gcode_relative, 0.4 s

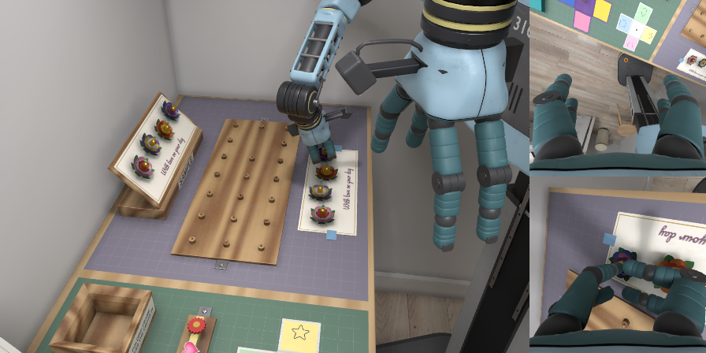R 213 -400 44, -41 -39 -82, 4 89 -45, 0, tips 1 1 132, 19 13 106, -19 13 105, -19 -13 106. L 329 219 441, 0 0 -100, 0 -100 0, 112, tips 19 66 131, 19 -66 131, -19 -66 131, -19 66 131. Base. Camera 534 523 715, -15 -77 -62, -98 20 -2

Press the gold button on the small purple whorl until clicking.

T1 G91 G1 X-0.6 Y0.4 Z-11.0
T2 G91 G1 X0.3 Y0.4 Z-0.1
